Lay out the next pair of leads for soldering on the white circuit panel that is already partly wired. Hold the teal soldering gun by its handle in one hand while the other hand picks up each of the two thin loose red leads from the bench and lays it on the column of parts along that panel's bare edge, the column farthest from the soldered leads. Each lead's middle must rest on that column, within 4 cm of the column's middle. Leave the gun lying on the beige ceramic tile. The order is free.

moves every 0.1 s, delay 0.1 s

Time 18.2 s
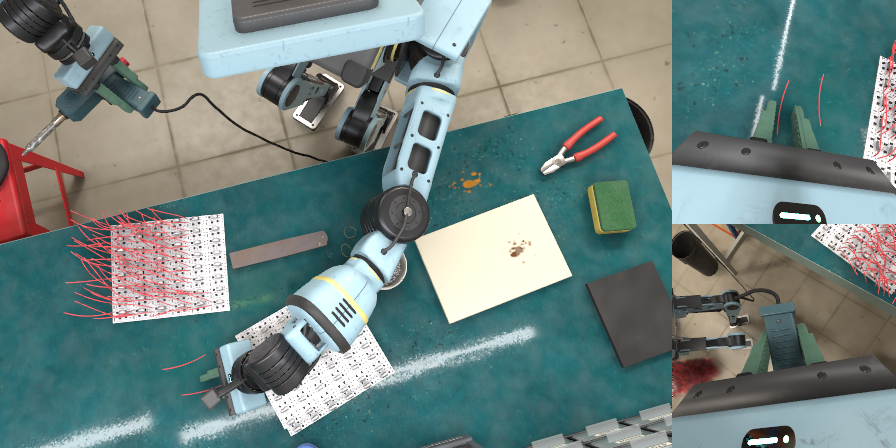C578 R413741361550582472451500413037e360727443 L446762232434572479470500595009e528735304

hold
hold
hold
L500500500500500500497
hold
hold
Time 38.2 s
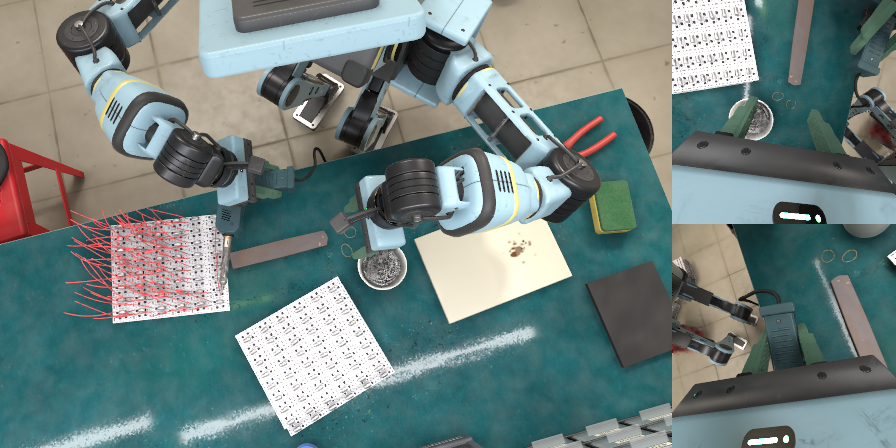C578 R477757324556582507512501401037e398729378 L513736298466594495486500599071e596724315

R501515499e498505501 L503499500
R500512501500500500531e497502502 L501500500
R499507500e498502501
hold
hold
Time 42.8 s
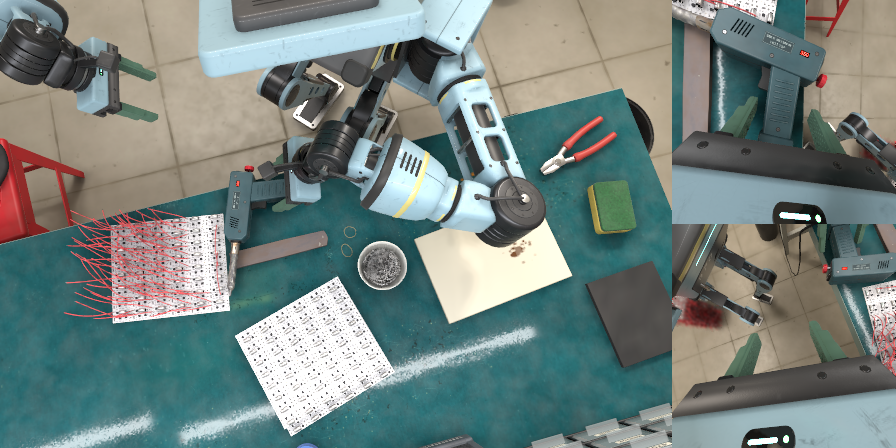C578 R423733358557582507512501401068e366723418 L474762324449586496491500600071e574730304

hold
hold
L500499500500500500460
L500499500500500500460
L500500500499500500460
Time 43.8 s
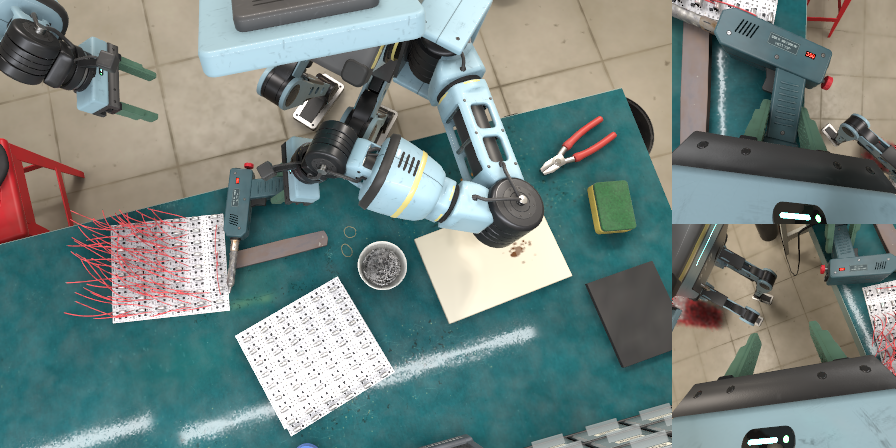C578 R423733358557582507512501401068e366723418 L474761324449586495491500600037e574730304

L500501500
hold
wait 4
Le497510498
Le494522496
Le493525496
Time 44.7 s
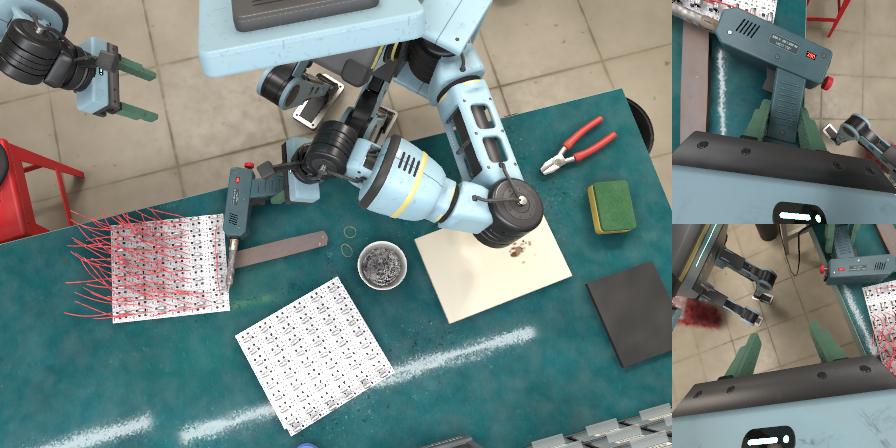C578 R423733358557582507512501401068e366723418 L474762324449586495491501600037e573735304

Le492524497
L499500501e490523498
Le488523499
L499500500e489524499
L499499500e490522499
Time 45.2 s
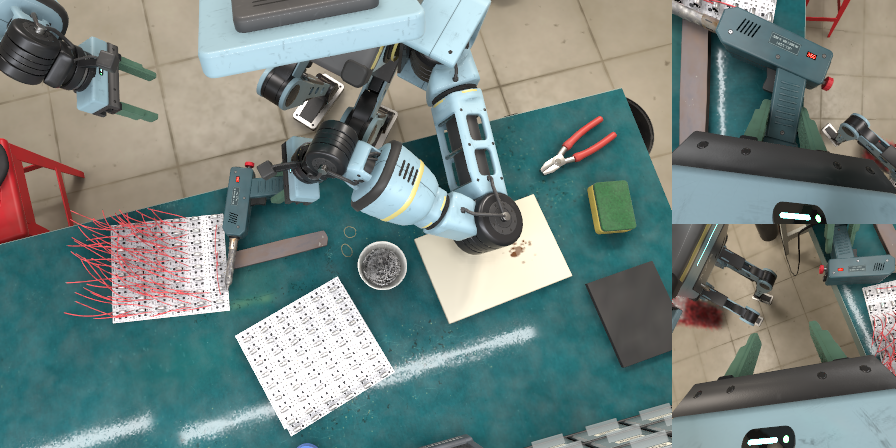C578 R423733358557582507512501401068e366723418 L474762324449586495491501600037e568747303

L499490499501500500500e492505499
L500500499500500500500
hold
hold
hold
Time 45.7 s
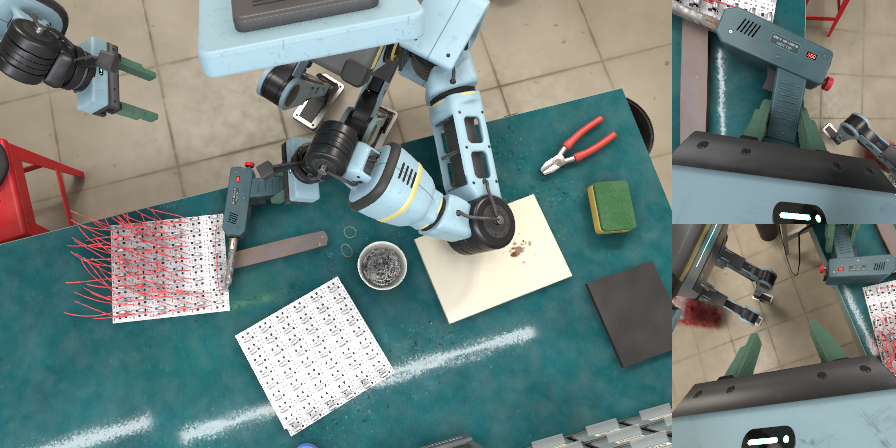C578 R423733358557582507512501401068e366723418 L474762324449586495491501600037e568748303

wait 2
Le503493500
hold
Le504491500
L500500500
hold
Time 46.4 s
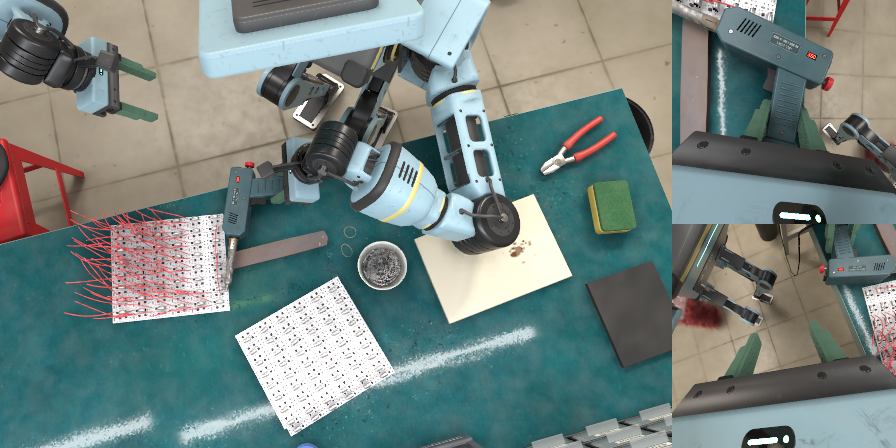C578 R423733358557582507512501401068e366723418 L474762324449586495491501600037e569744303

hold
hold
Le502496500
Le504486501
Le509480501
Le509477502
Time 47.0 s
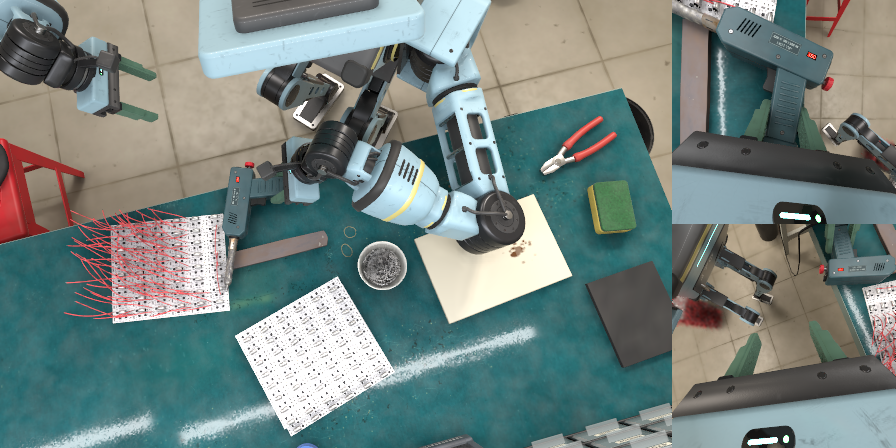C578 R423733358557582507512501401068e366723418 L474762324449586495491501600037e571739303

Le508476503
Le506476504
Le507477504
Le506479504
L501501500e504479505
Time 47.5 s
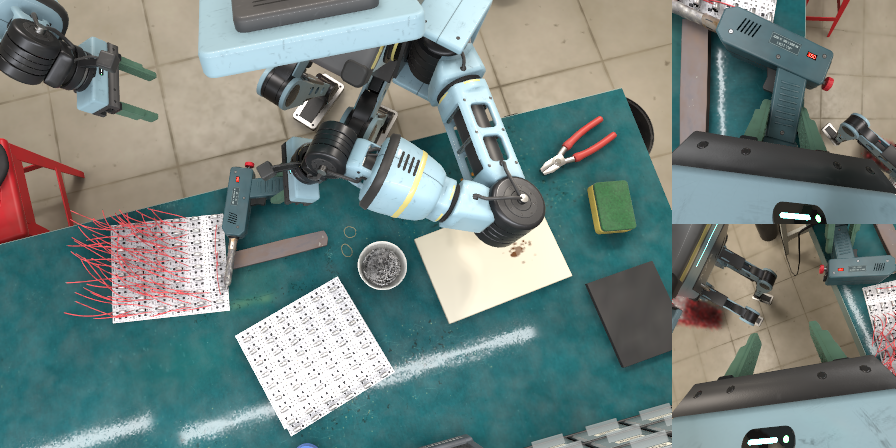C578 R423733358557582507512501401068e366723418 L474762324449586495491500600037e575727305

Le503484504
hold
hold
L501500500
R500497500e501503497 L501497500e498507498
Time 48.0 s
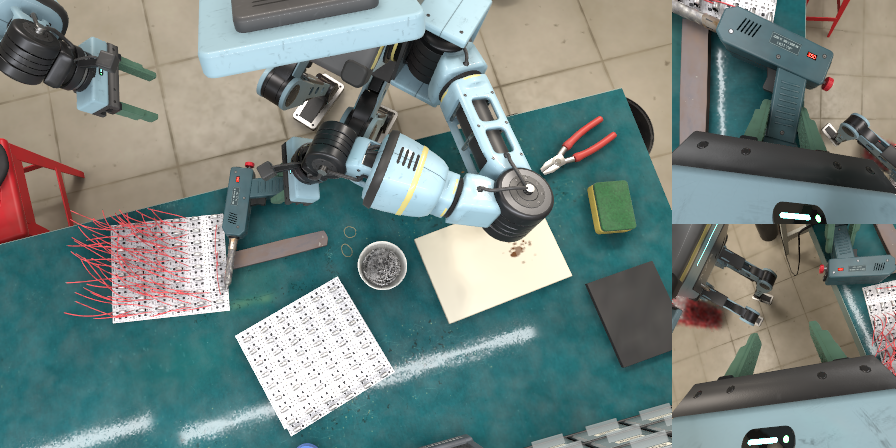C578 R423733358557582507512501401068e366723418 L474761324449586495491500600037e576723306

R501490501e502504493 L500490500e496509498
R501483501e505501492 L499481500e495505499
R501477502e507494492 L500474501498500501500e496499501
R501473501e508488493 L500471501e496495502
R500475500e508486494 L500474500e497493503
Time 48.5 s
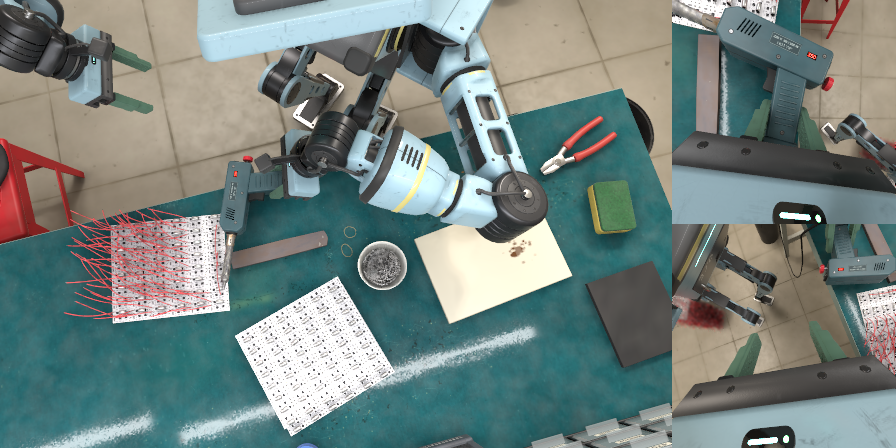C578 R424722359557582507512500401068e369721414 L475751325449586494491501600037e573724306

R499477500499500501500e507485496 L500477499e498491504
R500480500e506484498 L500479500500500501500e499489504
R500482500500500500500e505485499 L499481501e499490504
R500482500e506486498 L500481500e498490504
R500480499e506484498 L500479499e498489504
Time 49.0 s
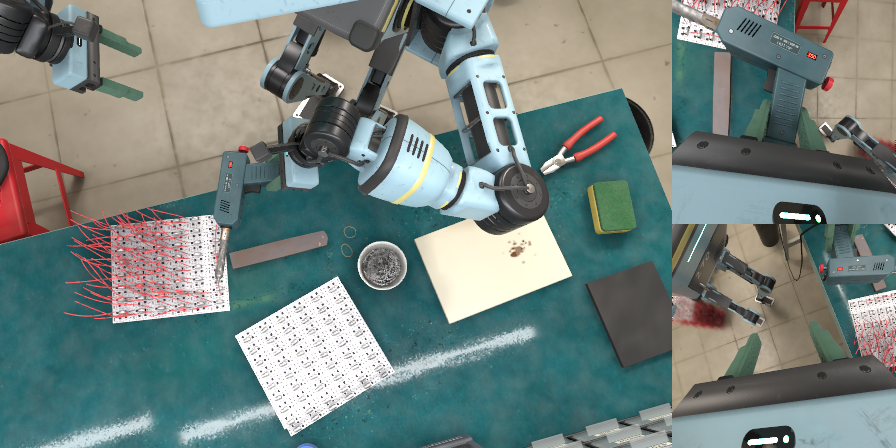C578 R423710358556582507512500401068e373712412 L475739324449586495491501600037e572718308

R500482500e506485498 L500481500e498490504
R500481500e506485497 L499480500e496492504
R500482499e507486497 L499481499e495493504
R499487499501500500500e506489498 L500486499e497495504
R500493499e504495498 L500493500e497502503
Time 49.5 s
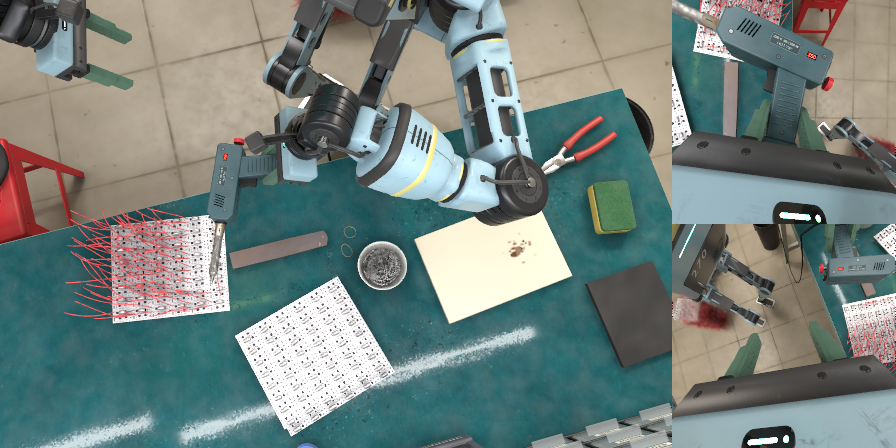C578 R423701358556582507512501401068e376705411 L474729324449586495491501600037e570714310

R500499499 L500498500500500500500e496507502
Le497504501
hold
R500499501
hold
hold
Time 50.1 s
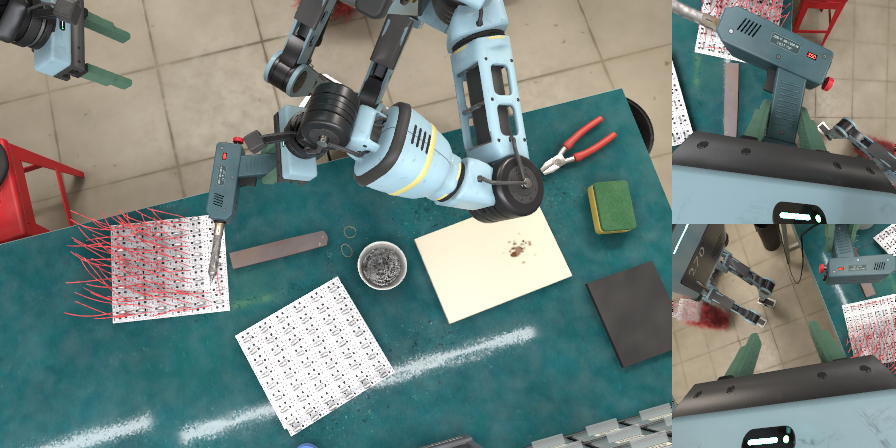C578 R423701358556582507512501401068e376704411 L474729324449586495491501600037e569716311

hold
hold
hold
hold
L509500498500502501500
L519501495500505501500
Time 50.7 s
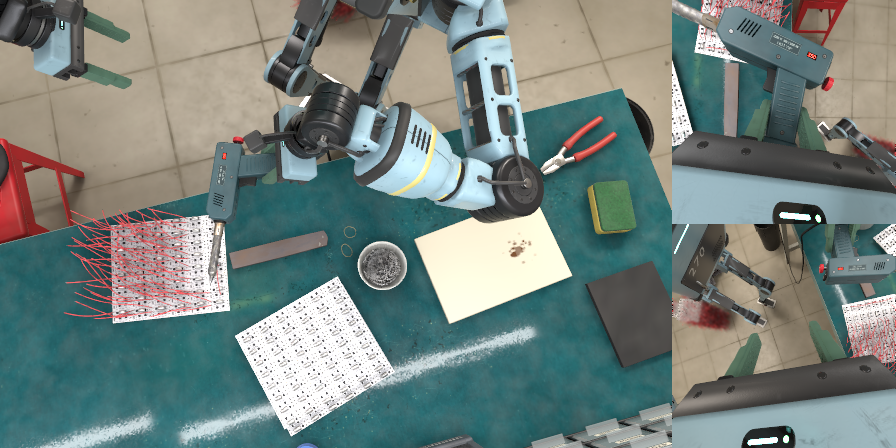C578 R423701358556582507512501401068e376704411 L475729324449586495492501600037e571716311

L531502492500507500500
L541503490500509500500
L547504489500511500500
L549504488500512500500
L549504488500512500500
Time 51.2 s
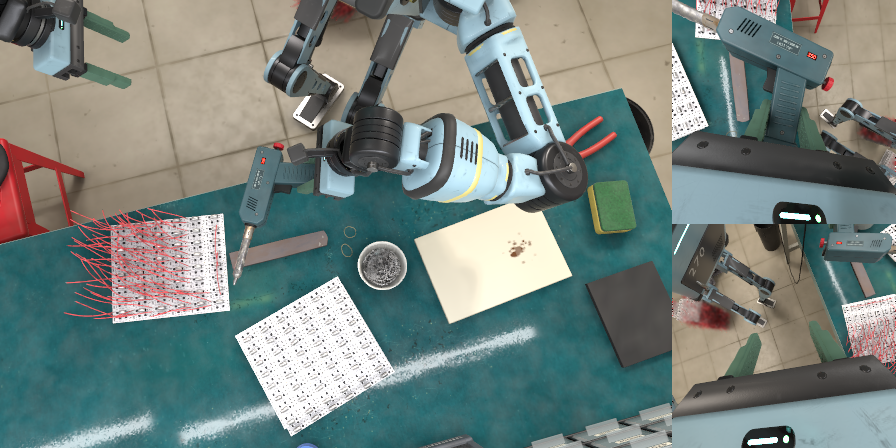C578 R423700358556582507512501401068e376704411 L495731319449586505509500600037e596716320

L549504488500512500500
L549504487500512500500
L549505488499511500500
L550505488499511500500
L550504488500512500500
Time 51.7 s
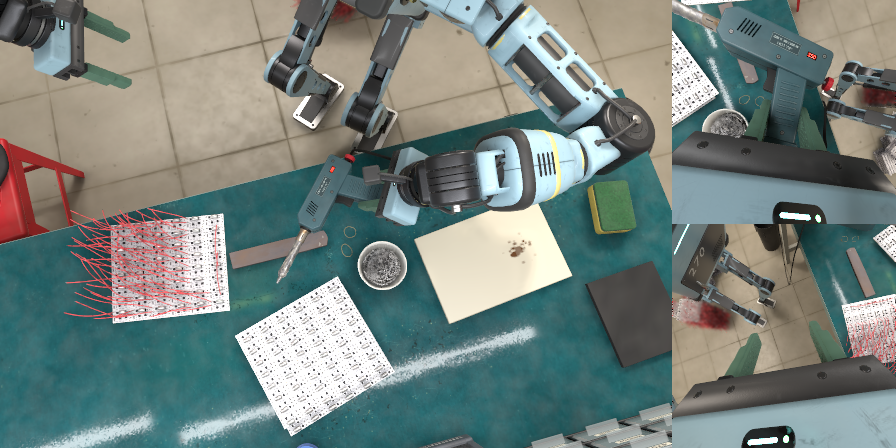C578 R423701358556582507512501401068e376704411 L523734313451586516531501595037e618708336

L549504487500512500500
L550504487500512500500
L550504488500512500500
L550505488500512500500
L550505488500512500500e507495510
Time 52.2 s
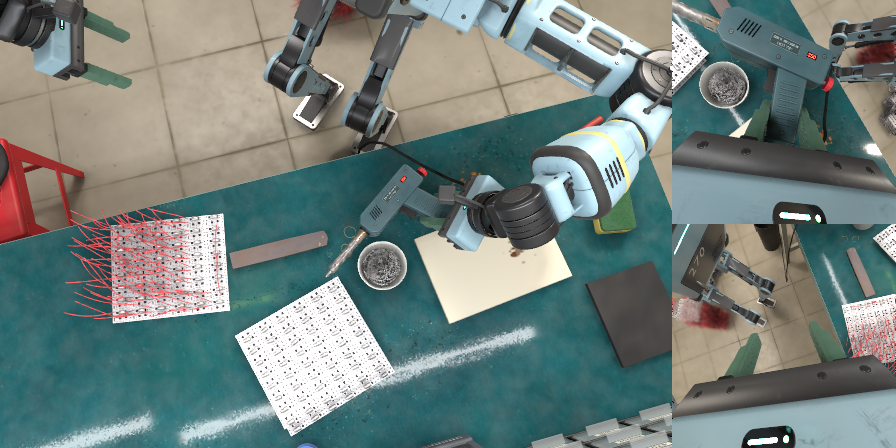C578 R423700358556582507512501401068e376704411 L550737306456585527552500585037e627699348

L549504487499512500500e504498507
L549504487499512500500
L550505488500512500500
L550505488500512500500
L549507488500512499500
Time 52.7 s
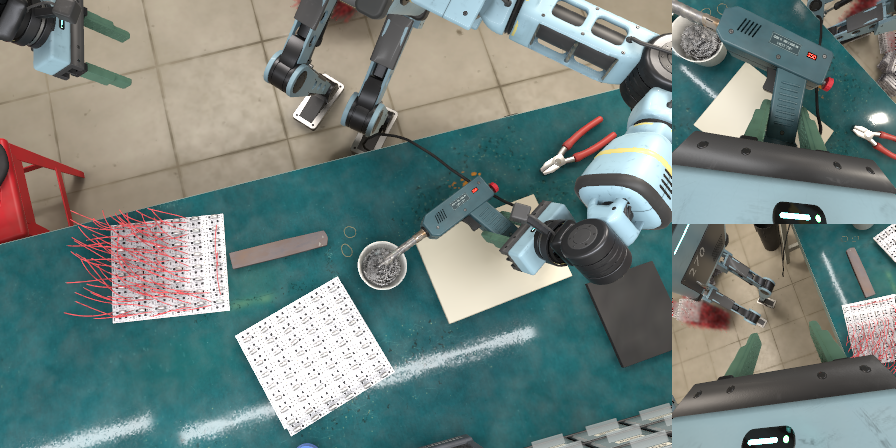C578 R423700358556582507512501401068e376704411 L578739300462585536570501571037e628698350

L544514489500511499500
L536522490500509500500
L521530494500505500500
L508534498500502500500
L501528500
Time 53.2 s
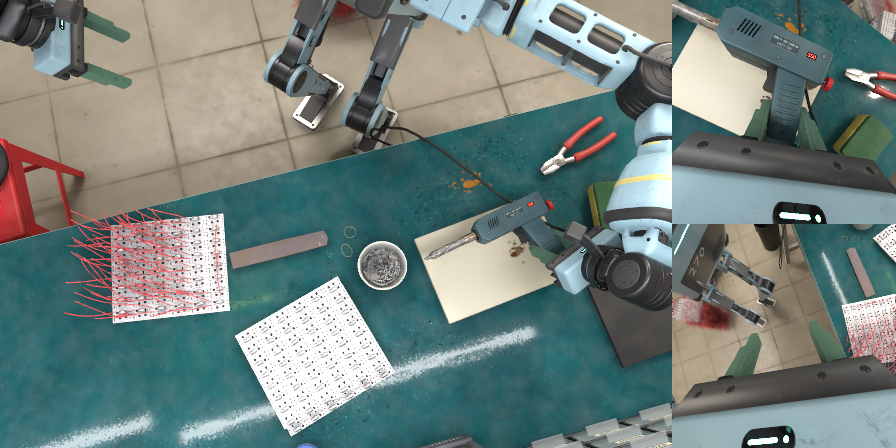C578 R423700358556582507512501401068e376704411 L596751295469586541580501559037e627701348

L500519500
L500514500
L499511501
L499507500
L500506500
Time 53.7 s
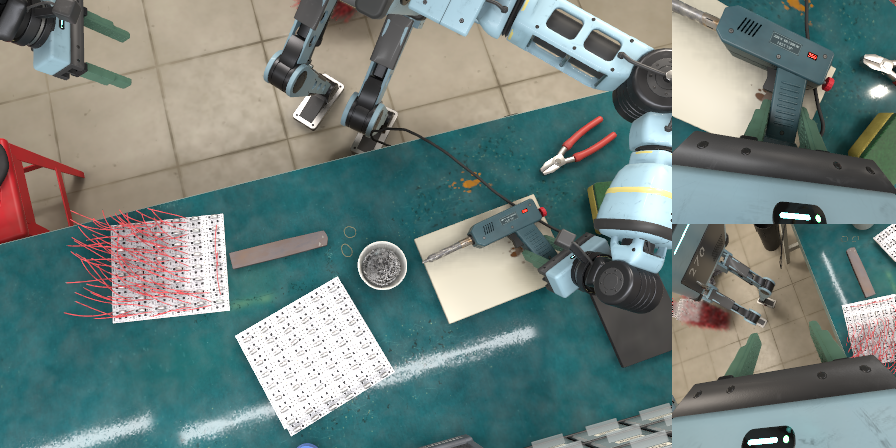C578 R423700358556582507512501401068e376704411 L596759295469585542580500559037e626702347

hold
hold
L499505500499500499537
L499501500
L500489500
L502475498
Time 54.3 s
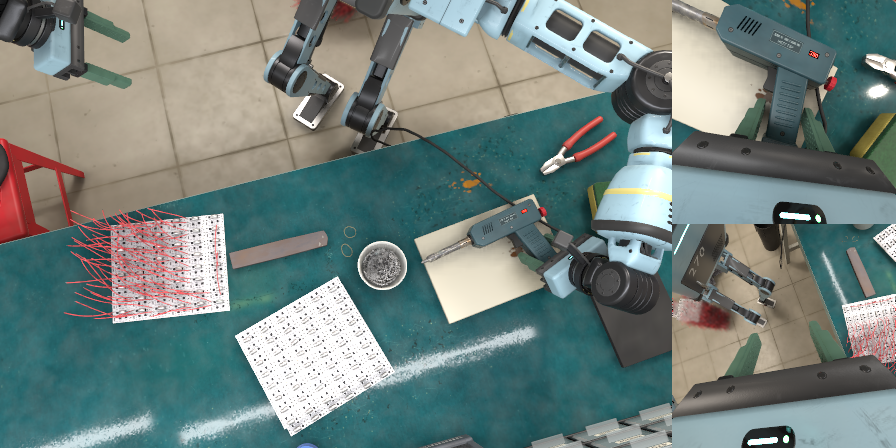C578 R423701358556582507512501401068e376704411 L596759295469585542580500559065e626701347

L502465497
L502461496
L501473498
L500486499
L500493499
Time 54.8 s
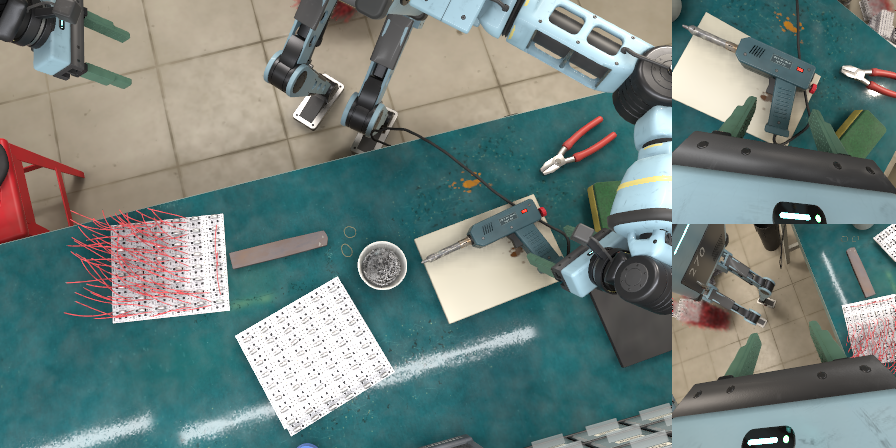C578 R423700358556582507512501401068e376704411 L597743294469586541580500559074e626701347

L501494499
L501493500
L500493500
L501494500
Re499500500 L502494500e500495500
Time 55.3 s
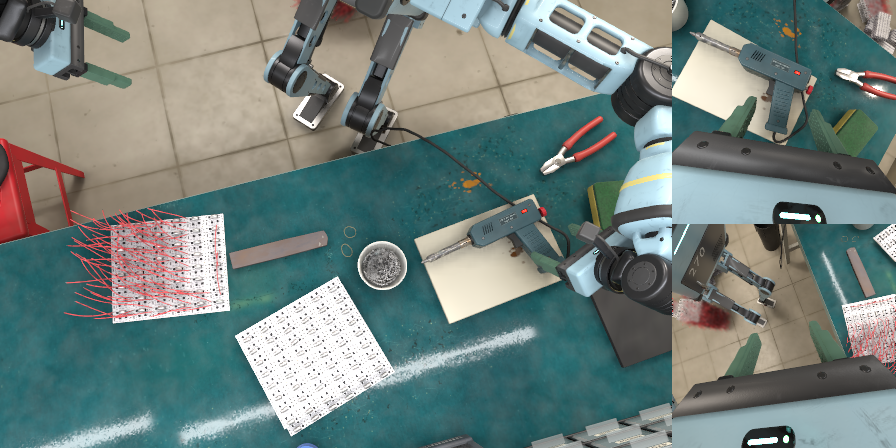C578 R423700358556582507512501401068e376704411 L598739294469586542581500559074e626701346

Re500501500 L501493499e499492500
L500492499e498490499
L500492499e499492500
L500493500e499493499
L501489499e499490501
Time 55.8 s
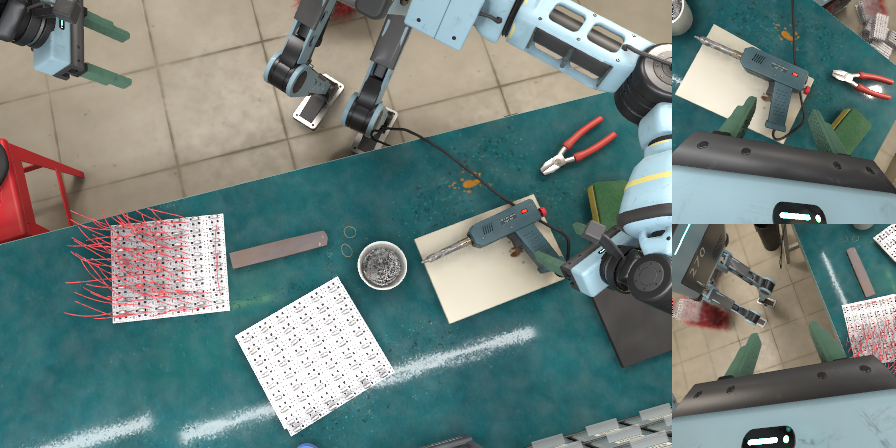C578 R423700358556582507512501401068e376705411 L598735293470586542581500559074e625697346

L501485499e498486500
L501488499e498488500
hold
hold
L500500500
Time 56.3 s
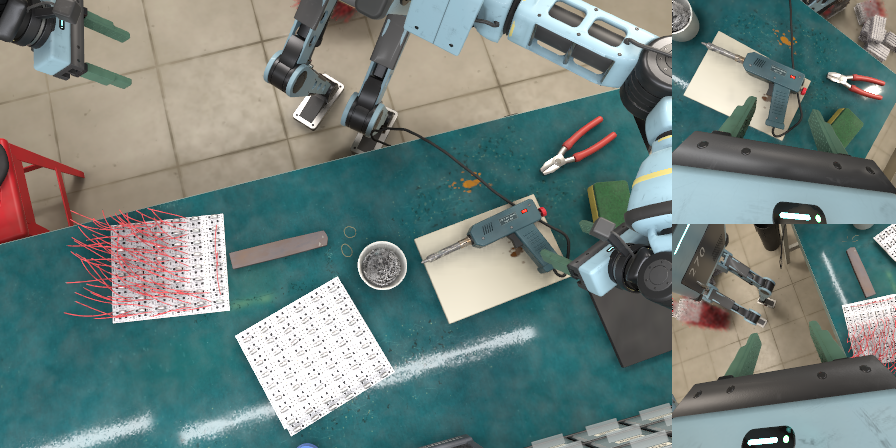C578 R423701358556582507512501401068e376704411 L598730293470586542581500559074e624692346

hold
hold
hold
hold
hold
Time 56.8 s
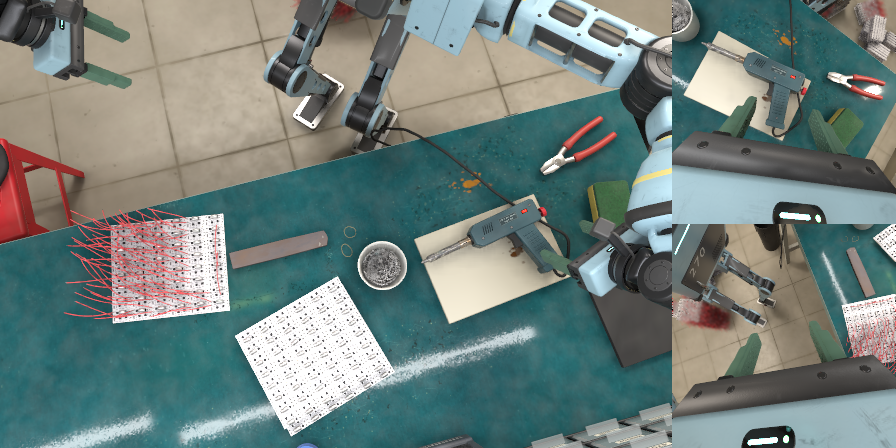C578 R423700358556582507512501401068e376704411 L598730293470586542581500559074e625692346

hold
hold
hold
hold
hold
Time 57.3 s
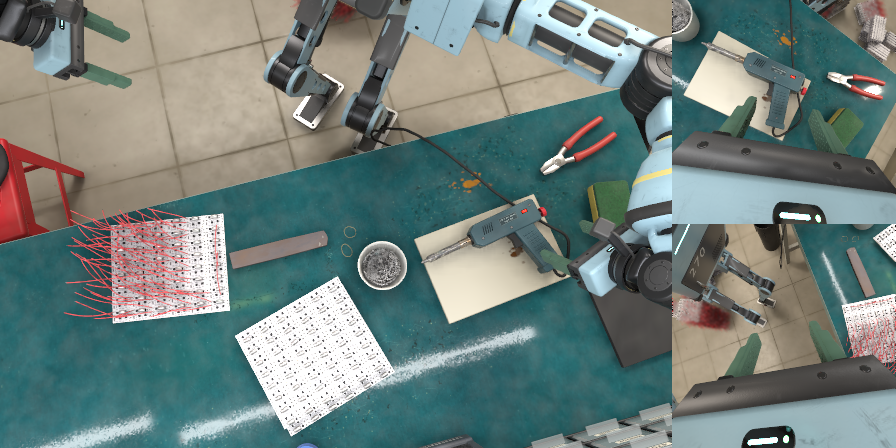C578 R423700358556582507512501401068e376704411 L598730293470586542581500559074e625693346

done
